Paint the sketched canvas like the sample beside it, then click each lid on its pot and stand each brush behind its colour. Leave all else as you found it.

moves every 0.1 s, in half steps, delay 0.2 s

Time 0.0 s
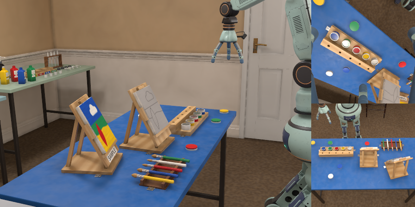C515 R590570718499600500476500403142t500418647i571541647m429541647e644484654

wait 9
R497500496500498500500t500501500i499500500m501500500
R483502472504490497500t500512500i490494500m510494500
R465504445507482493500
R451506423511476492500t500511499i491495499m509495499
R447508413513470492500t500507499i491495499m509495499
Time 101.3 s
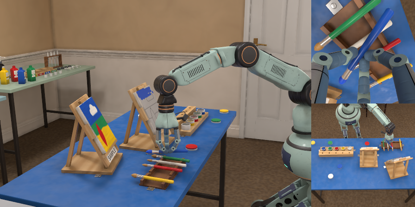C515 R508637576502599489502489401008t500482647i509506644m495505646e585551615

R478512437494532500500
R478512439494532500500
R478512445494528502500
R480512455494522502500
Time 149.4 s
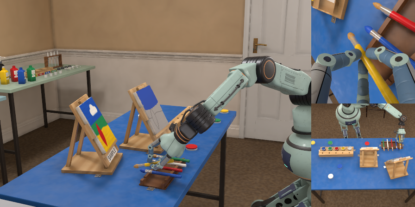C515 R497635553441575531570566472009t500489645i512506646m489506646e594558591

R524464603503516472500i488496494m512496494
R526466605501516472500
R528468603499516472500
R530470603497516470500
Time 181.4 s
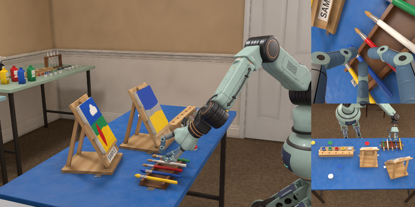C515 R509636568435570529567571479021t500481646i516509646m485509646e601539600

R539518577494502500500i502501501
R534514559494502498500
R523508537
R511504516
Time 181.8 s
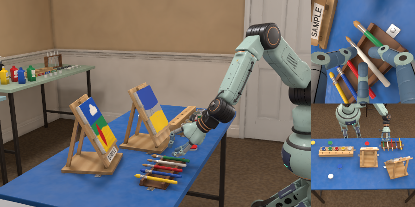C515 R517638584434570527565572476023t500480646i516509646m483510646e603532608

hold
R498500500500500500500
hold
hold
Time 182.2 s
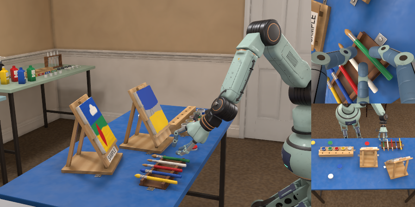C515 R520640589434571526566571474023t500480647i517510646m483510647e604530611

R484512499
R468526499
R464532501
R472530501
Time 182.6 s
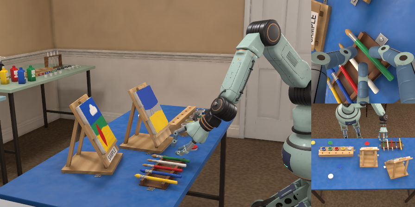C515 R519640589434571526566571474023t500480647i517510646m483510647e603531610

R482528503
R490524502
R496514502
hold
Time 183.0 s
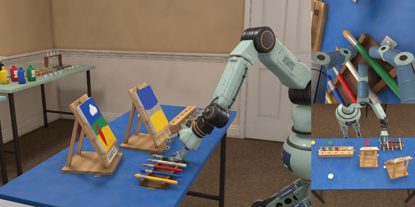C515 R512647589434571526566571474023t500480647i517510646m483510647e598537609

R500502500
Rt500505500i496498500m504498500
hold
Rt500505500m504498500
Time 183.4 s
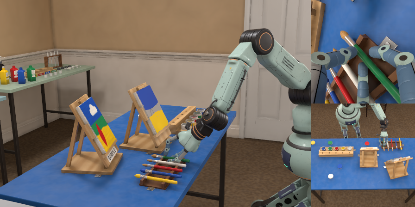C515 R512649589434571526566571474023t500480647i517510646m483510646e597538608

Rt500501500i499500500m501500500
Rt500503498i497498498m504498498
hold
R500498500t500503498i496498498
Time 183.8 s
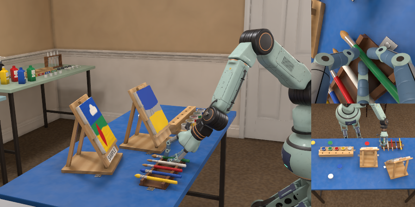C515 R512649589434571526566571474015t500485647i513508646m486508647e597538608

R500486500t500502500m503498499
R500474500
R500466500
R500466500
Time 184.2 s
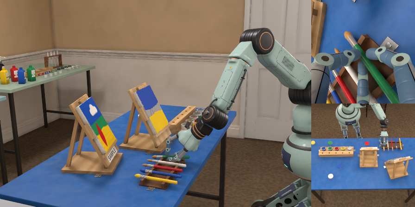C515 R512647589434571526566571474011t500487645i512507645m488507646e597538609

R500468500
R500472500
R500482500
R500494500
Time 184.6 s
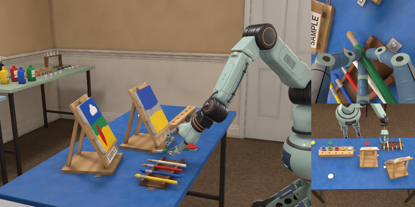C515 R512640589434571526566571474011t500487646i512507645m488506646e600534610

Rt500501499
hold
hold
hold
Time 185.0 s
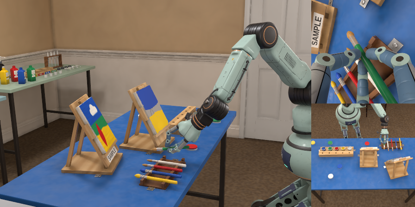C515 R512639589434571526566571474011t500488645i512507645m488506646e601533611

Rm504499498
hold
hold
R504470510504510498500t500503499i494497497m507497497
R511444526506522494500t500506497i491495495m510496495
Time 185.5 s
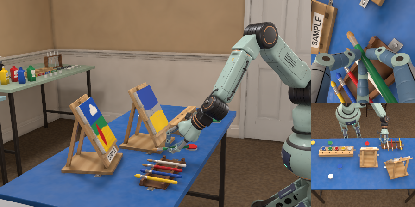C515 R512639589434571526566571474010t500488645i512507645m488506646e601533611

R514436550504528490500i490495495
R510438572504532486500t500505498m509496495
R509444588501534484500
R511452594499534482500
